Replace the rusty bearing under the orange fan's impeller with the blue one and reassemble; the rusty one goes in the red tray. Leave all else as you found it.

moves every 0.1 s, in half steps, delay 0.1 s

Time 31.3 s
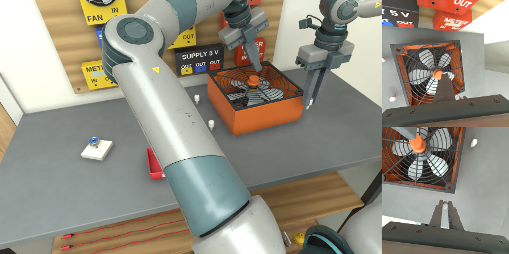C541 R580617399500600501595500530016e664537390 L547599431537592512588461528000e474544353

R503570486e496530521 L493510496485500548540
R502540492 L491510496484500550540
L492508494486500546540
L492506494489500539515
L494504495493500528500
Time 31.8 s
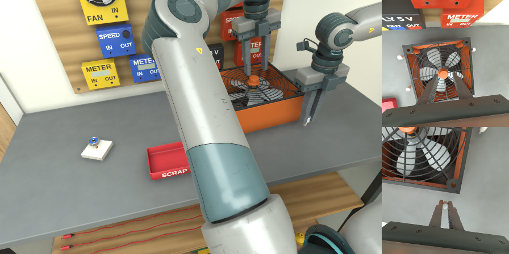C541 R581626397500600500595500530016e664540392 L546601431510600503595490530052e490539358

hold
L496502498
hold
hold
hold
hold
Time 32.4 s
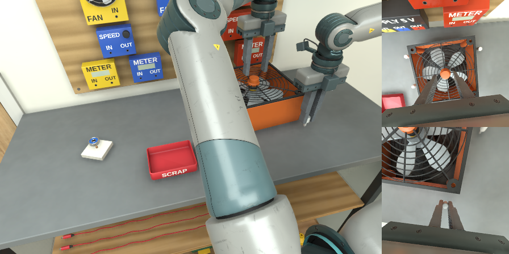C541 R581626397500600500595500530016e664541392 L545602431500600500595500530052e497538359

hold
hold
R499498497
R497498496
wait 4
R501510498 L499514497
R501522498 L499530497
R501532498 L499544497
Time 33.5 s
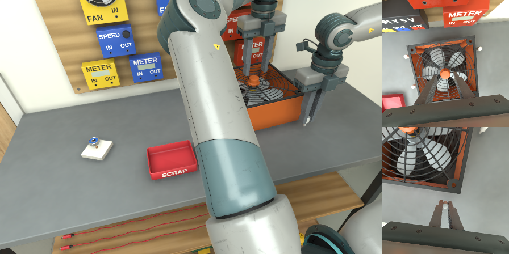C541 R581626397500600500595500530016e663541392 L545602431500600500595500530052e497538360

R498532499 L499546497
R499522497 L499532497
hold
hold
hold
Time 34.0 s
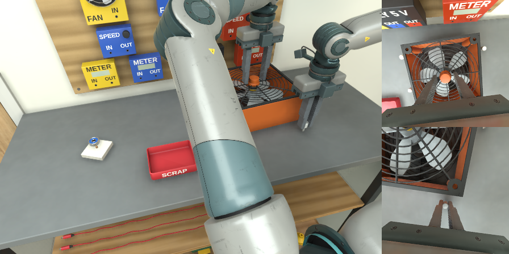C541 R581631397500600500595500530016e663543394 L545610431500600500595500530052e495541361

L499500497
L499500497500500500460
L499498497500500500460
L499498497500500500460
L499498497500500500490
